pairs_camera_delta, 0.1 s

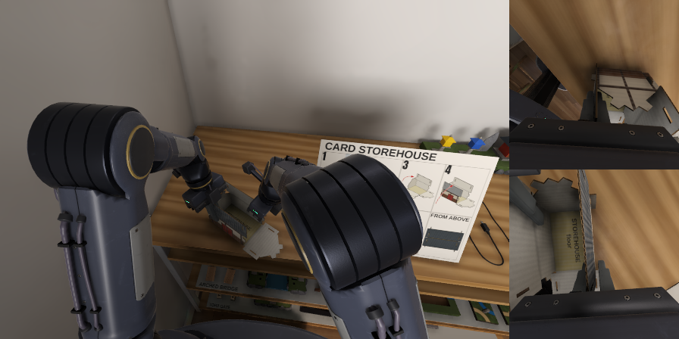R 14 127 703, -22 52 83, 61 -59 53, 14. L -112 136 693, 23 80 56, 62 -56 55, 2. Base. Camera 654, 0 -69 -72

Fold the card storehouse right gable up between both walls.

R: position x=+34 y=+18 z=-19 | L: position x=+0 y=+0 z=+0 rotation rx=+0.0 ry=-0.2 rz=+0.1 grip=-2 | base forward=+0 left=+0 turn_left=+0.0
